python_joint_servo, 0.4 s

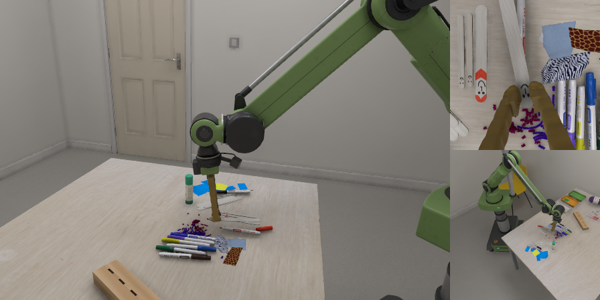R joints -59 48 133 0 97 0, 442 665 784, -7 -11 -99, -86 52 1, 11. Torso joints 198. Camera -260 1085 1278, 79 -50 -34, -52 -85 3
arm.servo_j([-1.032, 0.837, 2.324, -0.007, 1.695, 0.005])
arm.gripper.move(0.011)
torso.move(0.198)

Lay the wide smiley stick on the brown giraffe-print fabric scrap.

arm.servo_j([-1.142, 0.810, 2.332, -0.051, 1.681, -0.305])
arm.gripper.move(0.010)
